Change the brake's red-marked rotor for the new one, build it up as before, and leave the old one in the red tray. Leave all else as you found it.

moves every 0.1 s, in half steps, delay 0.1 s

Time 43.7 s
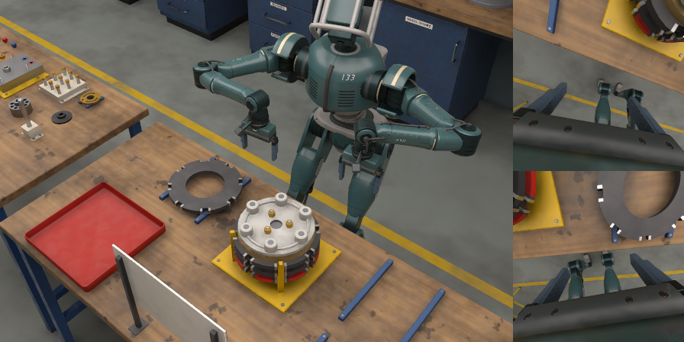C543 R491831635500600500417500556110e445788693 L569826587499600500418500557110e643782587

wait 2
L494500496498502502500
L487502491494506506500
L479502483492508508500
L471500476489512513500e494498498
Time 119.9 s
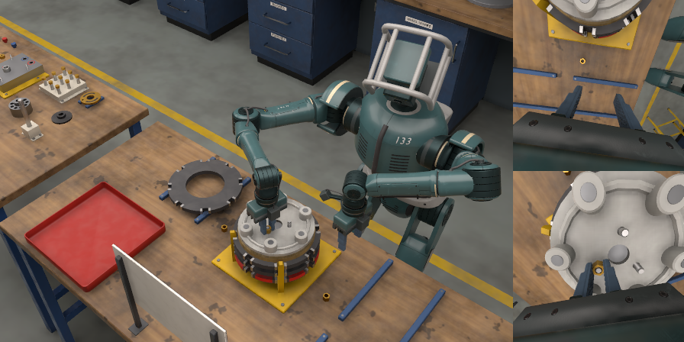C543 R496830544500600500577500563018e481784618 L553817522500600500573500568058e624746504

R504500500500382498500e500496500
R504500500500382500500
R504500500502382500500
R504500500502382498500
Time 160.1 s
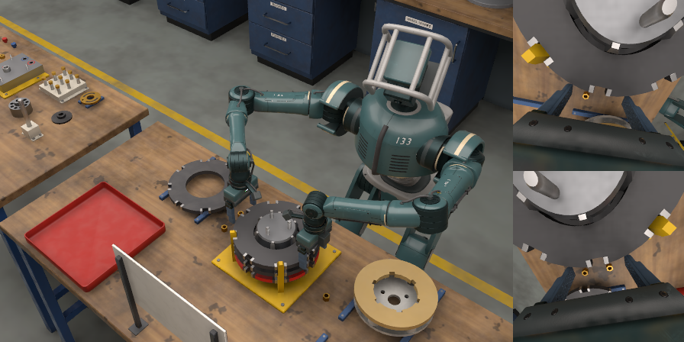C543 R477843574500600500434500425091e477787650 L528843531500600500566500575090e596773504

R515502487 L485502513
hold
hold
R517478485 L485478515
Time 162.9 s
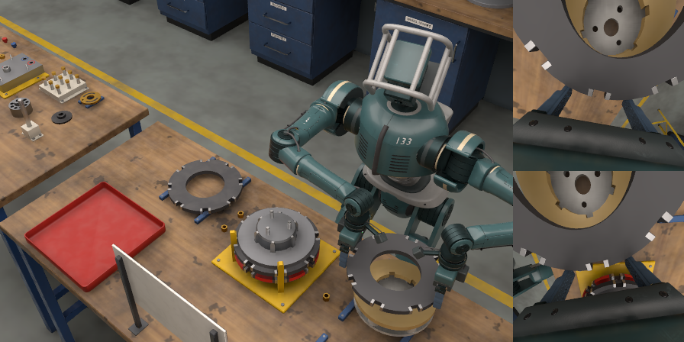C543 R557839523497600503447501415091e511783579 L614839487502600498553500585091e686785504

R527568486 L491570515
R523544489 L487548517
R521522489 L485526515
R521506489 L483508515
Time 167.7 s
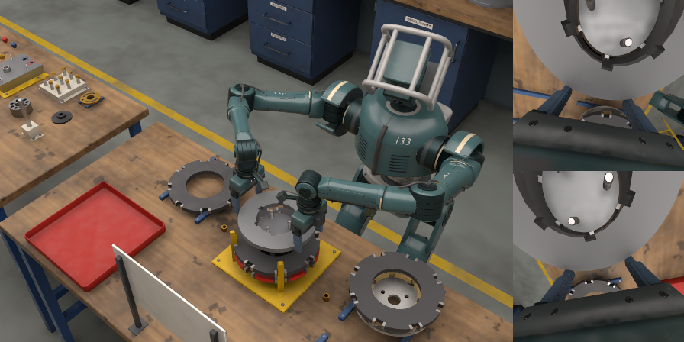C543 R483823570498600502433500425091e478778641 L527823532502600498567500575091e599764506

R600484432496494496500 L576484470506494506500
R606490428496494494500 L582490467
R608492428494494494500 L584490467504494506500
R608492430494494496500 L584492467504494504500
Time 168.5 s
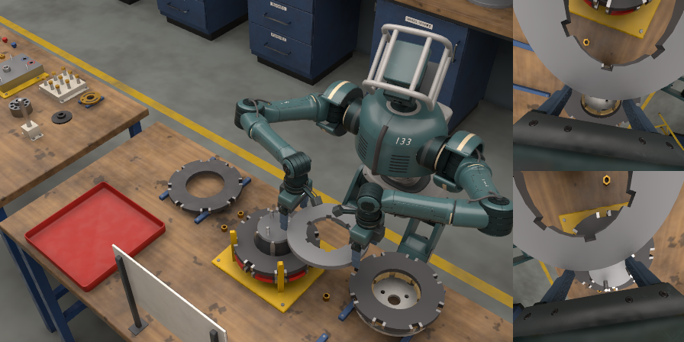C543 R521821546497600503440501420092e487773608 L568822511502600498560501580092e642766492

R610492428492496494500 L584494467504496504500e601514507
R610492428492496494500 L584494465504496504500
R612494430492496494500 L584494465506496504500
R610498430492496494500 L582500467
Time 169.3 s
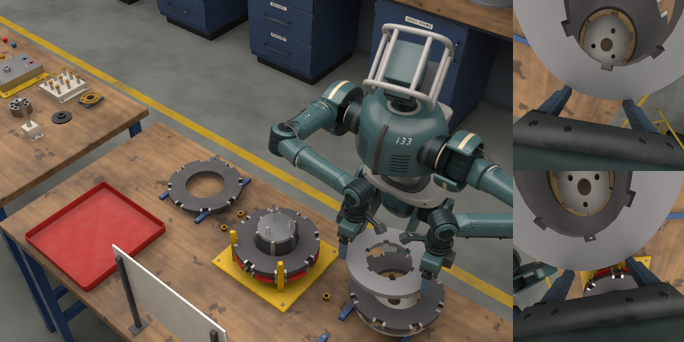C543 R558829522497600503447501415092e513776578 L607829490502600498553501584092e682782501

R539582478 L506584506504502504500
R525570485494502494500 L495574512
R521548489 L489550515
R520528491 L487528515
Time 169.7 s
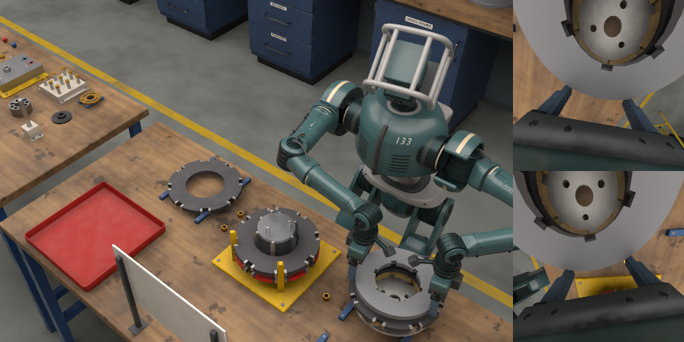C543 R562847519498600503447501415092e515785576 L611847489502600498552501585092e684786502

R520508491 L487510515
hold
hold
R508502498 L498506506
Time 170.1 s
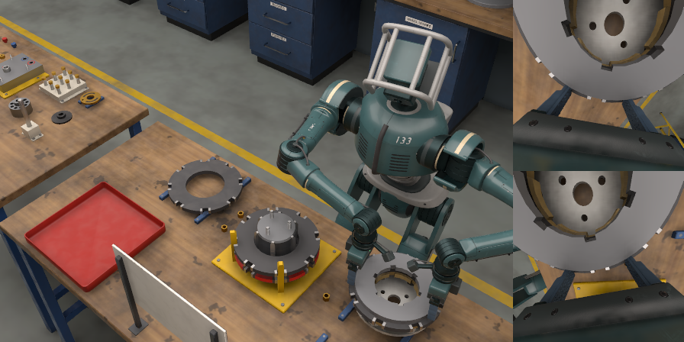C543 R562849519498600502447501415092e515785576 L611849489501600498552501585092e684786502

R496498504 L510502499
R490484507 L516488497
R486462507 L512464495
R488434507 L502434498
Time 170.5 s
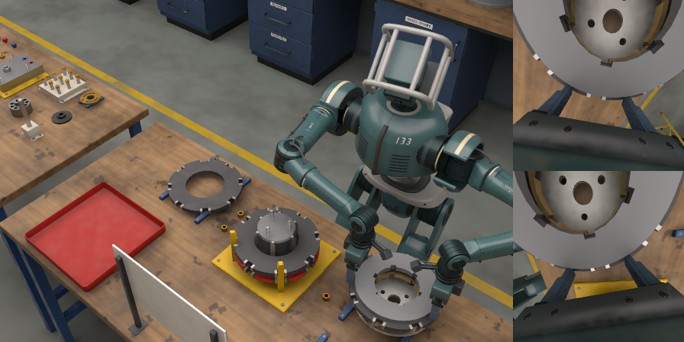C543 R561846520500600500447500415091e512783578 L613847488500600500554500584090e687787504

R486412509 L490412503
R471410520500502500500 L471410514502502500500e475466485
R450422533500504500500 L451422525
R430448544500504500500 L432446532500504500500
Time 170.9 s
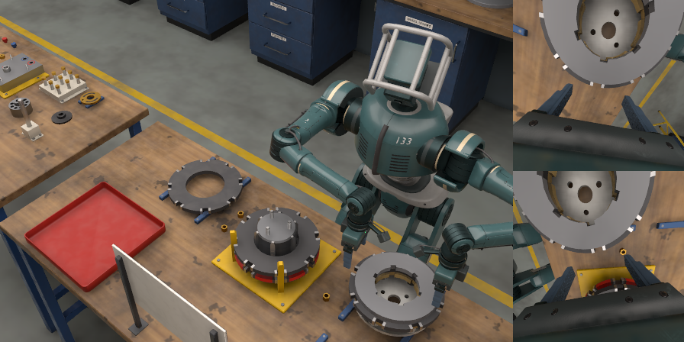C543 R557831523500600500446500416091e509776581 L610831489499600500555500584090e684783503

R421472552500504500500 L420472538
R415490557502504500500 L414490541500504500500
R413498557502504500500 L412496543500506500500
R413500557500504500500 L412500543500506500500e411466479
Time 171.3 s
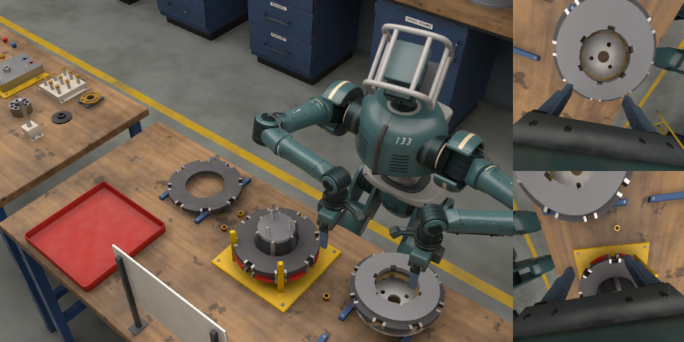C543 R540823534500600500443500418091e496772595 L594823497500600500557500582090e669774496

R413500557500506500500 L412500543
R413502559502506500500 L412500543498504502500
R413502557502504500500 L414500541500506502500
R413500557502504500500 L414500541500506500500
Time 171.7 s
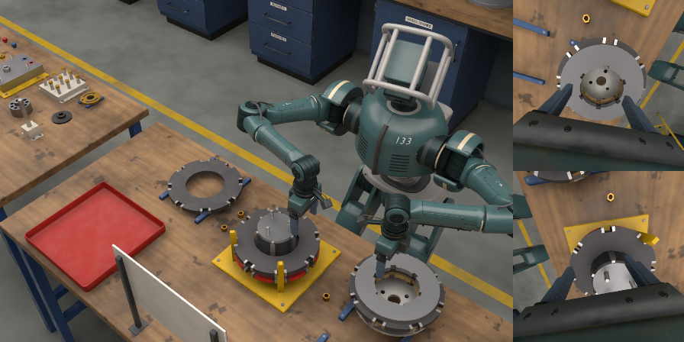C543 R518823548500600500440500420091e483775617 L572823508500600500560500580090e643767492

R413500557500504500500 L414500543500504500500
R413500559500506500500 L412500543500504502500
R413500559 L412500541500504502500e409488521
R413500557502504502500 L412500541500504502500
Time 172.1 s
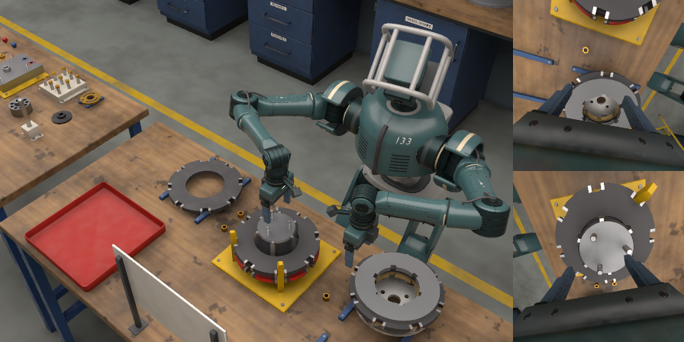C543 R499823561501600500437500422091e478777635 L553823518500600500563500577090e622765495

R415502557500506502500 L414502541498506500500
R419516554500506500500 L418516539498506500500
R427536550 L426534536500504502500
R450566533 L451566523500502502500
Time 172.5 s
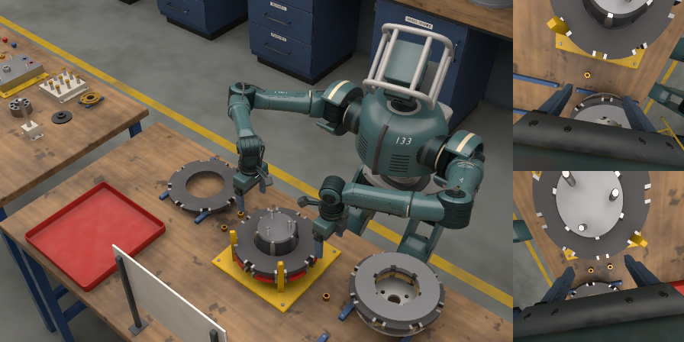C543 R481825573501600500434500425091e478781649 L535826527501600500566500575090e603766502

R477590515500502502500 L476592509
R492596504 L492598500
R500588500 L498588500
R508562496e500516492 L496562506
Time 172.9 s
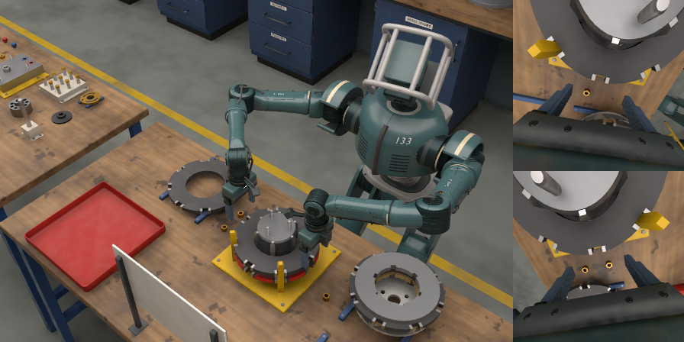C543 R476844576500600500434500425091e477788651 L529845529500600500566500575090e598776503

R513536489e499504486 L489536513
R517512485 L485514515
R517502485 L483504515
R515500485 L485500513
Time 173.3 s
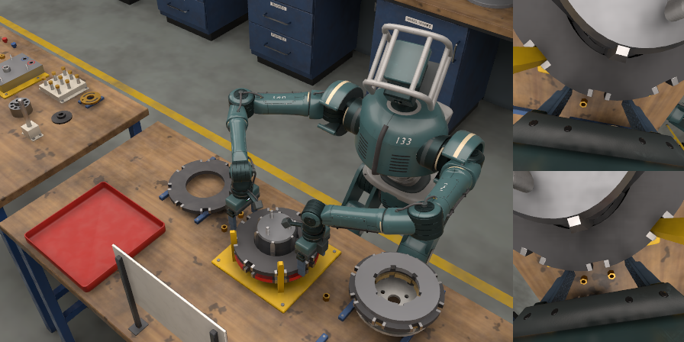C543 R477851574499600501433500426091e477789649 L528852531501600499566500575091e595779504

hold
hold
R515476485 L485476515
R515452485 L485452515
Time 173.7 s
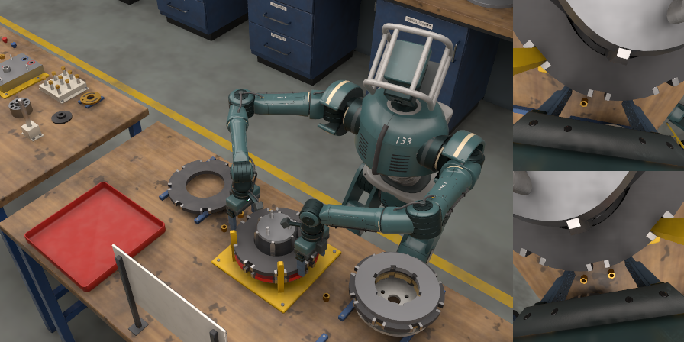C543 R477851575499600501433500426091e477789649 L528852531502600499567500575091e595779505

R515422485 L485422515
R517406485 L487404515
R517404485 L487400515
R519408483 L489404515
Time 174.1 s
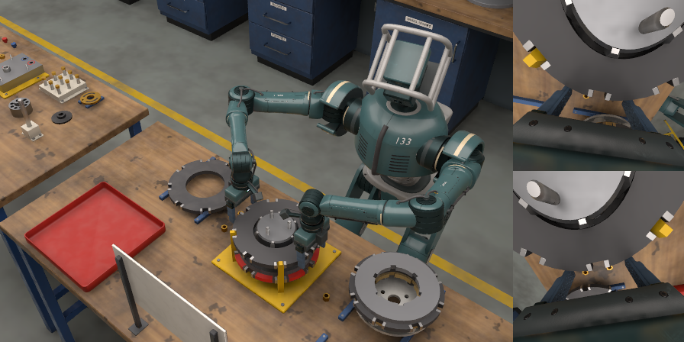C543 R477839574498600502433500426091e477785649 L528839531502600498567500575091e596773505

R535418474 L504416508
R554434461496496496500 L526432497504498506500
R577460446496494496500e503472448 L551458485504496506500
R593480437496494496500 L569480476504496506500
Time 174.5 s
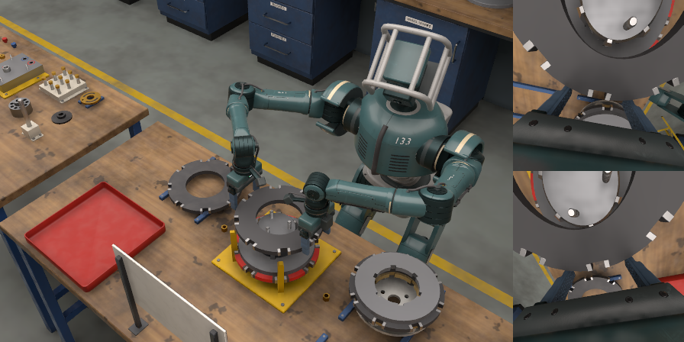C543 R482822571498600502434500425091e478778642 L533823527503600498566500575091e605765502

R602490432494494496500 L577488472504496506500
R604490432494494496500 L579490472504496506500e591492471
R604490430494494494500 L579490472504496506500
R604490430494494494500 L579488472504496506500
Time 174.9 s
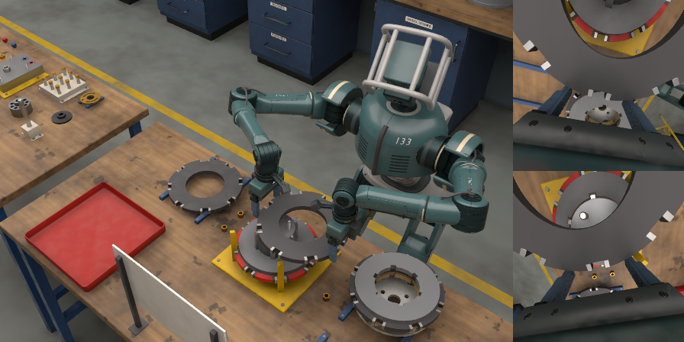C543 R500822559498600503437501422091e480775627 L553823518502600498563500578091e626764494

R604492430 L579488472504496506500
R606492432494496496500 L578490470
R606490432494496494500 L576492470504498504500
R606490430494496494500 L578492470504496504500
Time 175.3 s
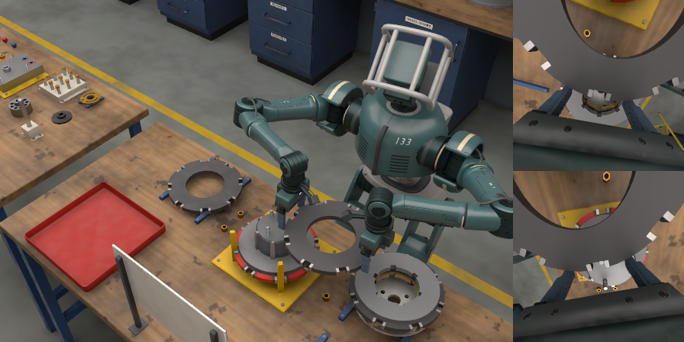C543 R516822549498600503440501420091e484774614 L570822509502600498560500580091e643767492

R606490430492496494500 L576490470
R608490430492496494500 L578490470504498506500
R606490432492496494500 L579492472504498504500
R606494432494496494500 L577496472504498504500
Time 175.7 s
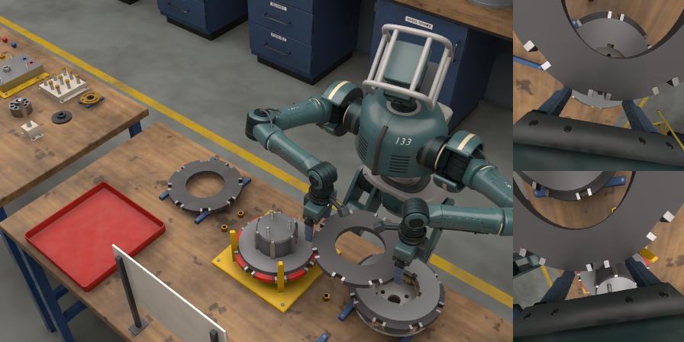C543 R537822535498600503444501418091e497772593 L593822497502600498556501583091e669775496

R605508434 L573510472504498504500
R599526439492498494500 L567528474
R581552452 L547554485504500504500
R560572465492500494500 L526574497
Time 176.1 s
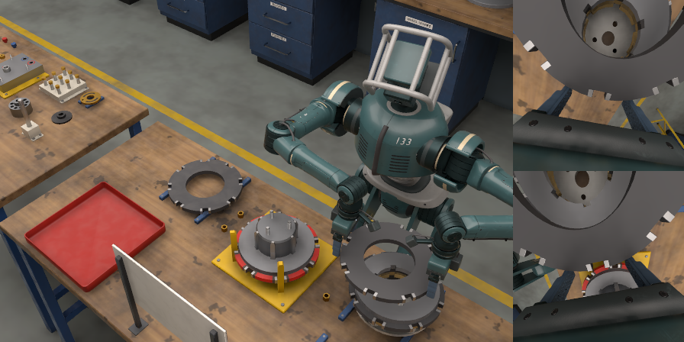C543 R554827524497600503447501416091e510776581 L611828488502600498553501585091e684783503

R541574476 L504574506
R529560484 L493562512
R523540489 L487542515e496500498
R522520491 L485524517e494494496
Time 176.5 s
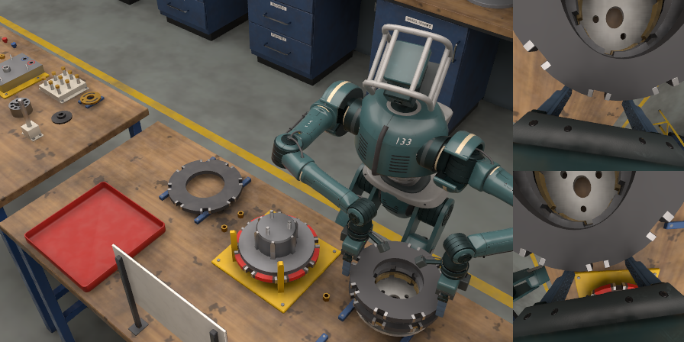C543 R558844522498600503447501415091e512783578 L615844486502600498552500585091e687786505

R521504489 L485506515
R521500489
L485504515
hold
R520500491 L487504515
R510500497 L496504508
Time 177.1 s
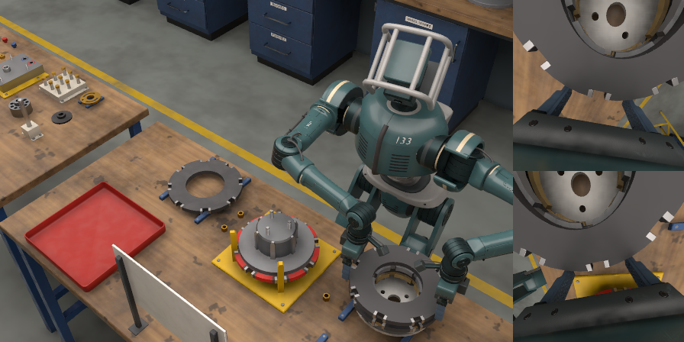C543 R558845522498600502447500415092e511784579 L615845486502600498552501585091e687786505

R500498504 L508500502
R492484506 L514486497
R486462507 L512464493
R488434507 L500436498
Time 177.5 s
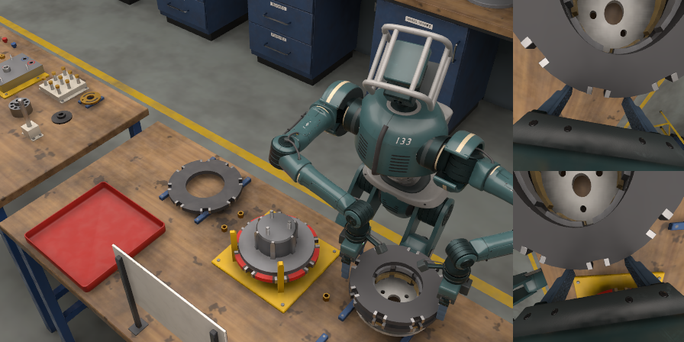C543 R557843523500600500447500416091e508782581 L616843486500600500554500584090e689787506

R484416509 L486416507
R467418522500502500500 L463418520500502500500
R448434537502504500500 L438434531500504500500
R430460546502504500500 L416460539500504500500
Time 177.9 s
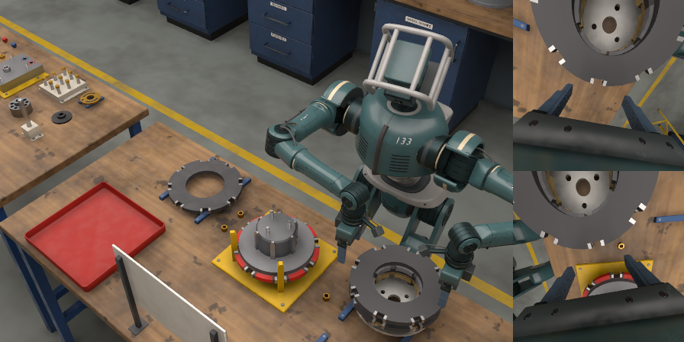C543 R553828525500600500446499416091e506775584 L613829488500600500554500584090e686783504

R421484550500504500500 L406482545500504500500e420456462
R419498552500506500500 L404496547500504500500e414456467
R419500552 L404500547500504500500e406464471
R421502552502504500500 L404502547500506502500e403472477
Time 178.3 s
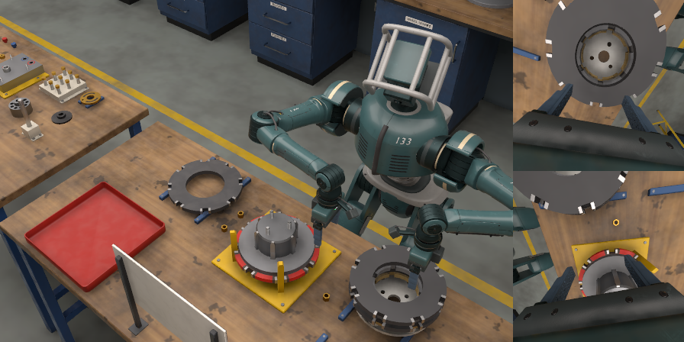C543 R534823538500600500442500418091e491773602 L591823499500600500557500582090e663772494

R419502552502506500500 L404500547500506502500e401472485
R419500554500506500500 L404498547500504502500
R419500554500504500500 L405500549500504500500
R421500552502504500500 L405500549500506500500
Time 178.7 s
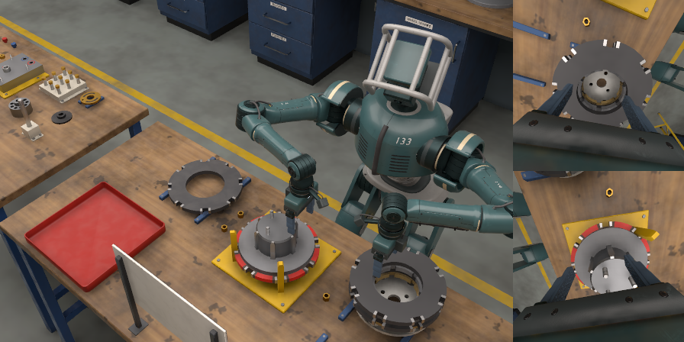C543 R516823549500600499439500420091e482775619 L570823509500600500561500580090e640767492

R419500550502506500500 L404500547500506502500
R419500552 L404500547500504502500
R419500552500504502500 L406500547500504502500
R421500552500506502500 L406500547500506502500
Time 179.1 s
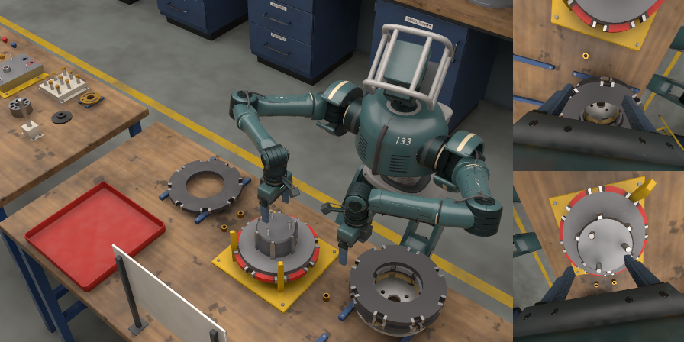C543 R498823561500600500437500422091e478777635 L549823520500600500564500577090e617765496

R421506550500506500500 L406506547
R428528546500504500500e497514556 L416528543498504500500
R442554539e499520546 L432554534498504500500
R467580522e499526524 L461582518
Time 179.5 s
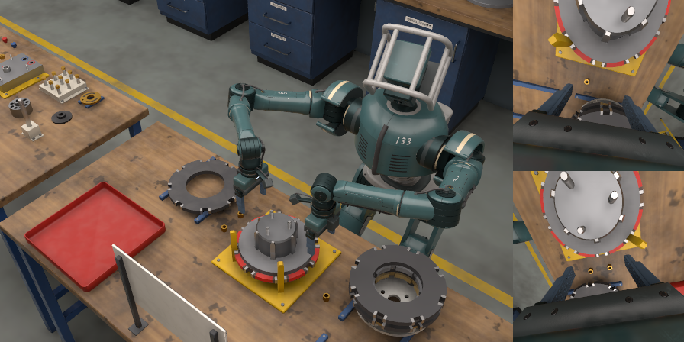C543 R482827571500600500434500425091e478781647 L530827531501600500566500575090e598768505

R488598507 L486598505e478544503
R498598500500502502500 L500600498
R500588500 L500590500500502502500
R508564496500500500500 L494564506
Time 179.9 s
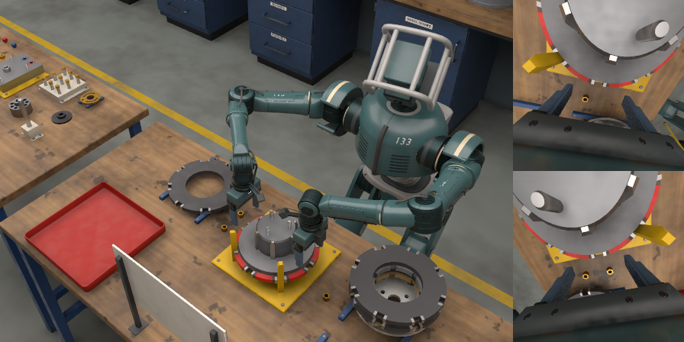C543 R479848573500600500433500425091e477788648 L526848532500600500566500575090e594778505

R513536489 L488536509
R517514485 L485514513
R515504485 L485504517
R515500487 L487500513
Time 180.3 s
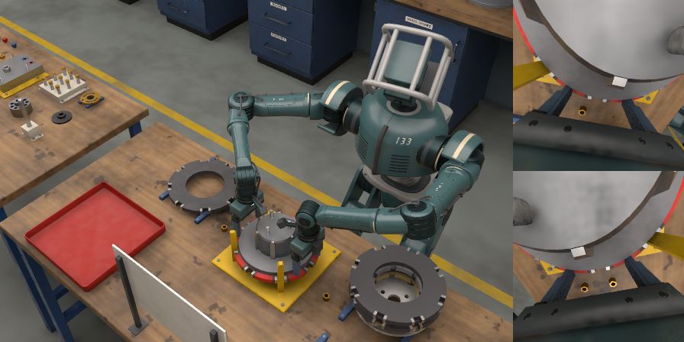C543 R481855571499600500433500426091e477790645 L524855534501600499567500574091e591781507

hold
L487500515
hold
R515496487 L487496515
R515478487 L487476515
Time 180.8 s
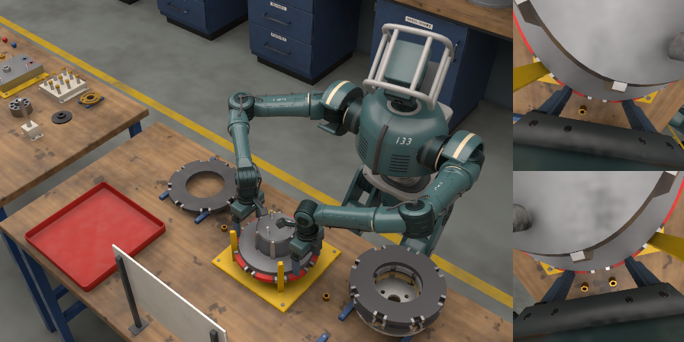C543 R481855571498600501433500426091e477789645 L524855534502600499567500574091e591781507

R515452487 L487452515
R517422487 L487422515
R517408487 L487406515
R517404485 L487402515
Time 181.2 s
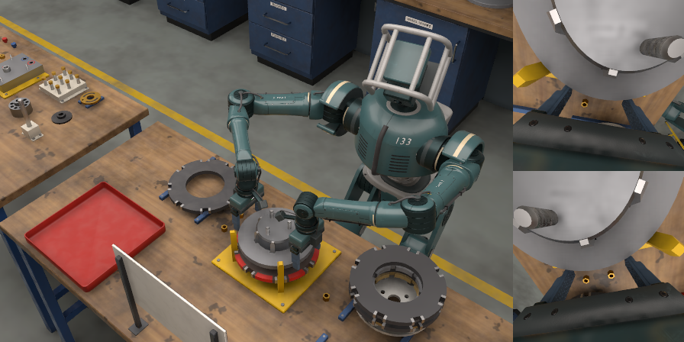C543 R481842571498600502433500426091e477785646 L524842534502600498567500574091e592775507

R517404485 L489404515504498506500
R525408481 L495408512
R537416474 L508416506
R560442459496496494500 L532442492504496506500
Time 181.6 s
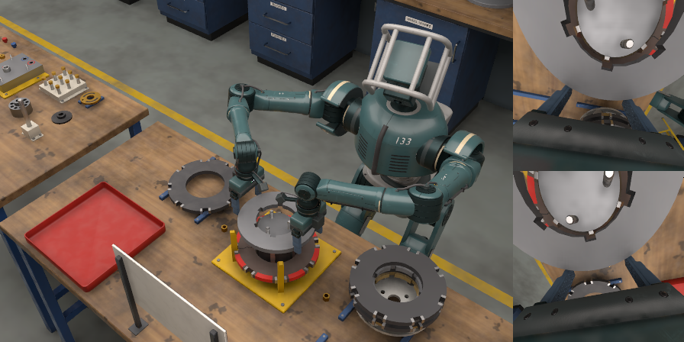C543 R482826571498600502433500426091e478780645 L525826533502600498567500574091e594768508

R581470444496494496500e505476446 L557468481504494506500
R597486435496494496500 L573484472504494506500
R604490432494494496500 L578488470504494506500
R604492432494494494500 L580492470
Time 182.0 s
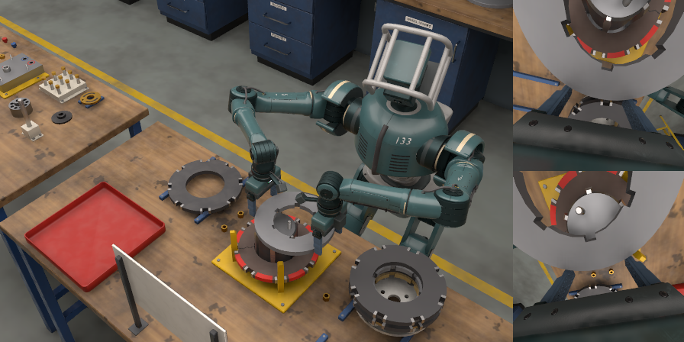C543 R498821560498600503436501423091e479775631 L543822523502600498564500577091e613764498

R604492432 L580492470504494506500
R606492432494496494500 L580492470
R606492432494496494500 L578490468504496506500
R606492432494496494500 L578492470506496504500
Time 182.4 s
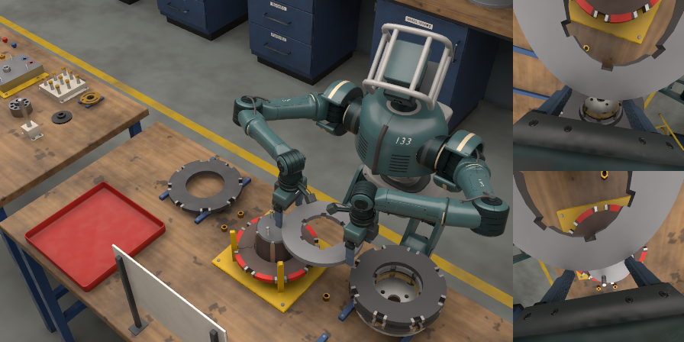C543 R517821548498600503439501421091e484773614 L563822513502600498561501579091e635766493

R606492432494496494500 L580492468504496504500
R606492430492496494500 L580492468504496504500
R606492432492496494500 L580492468504496506500
R606492432492496494500 L578494470504496506500e595522517
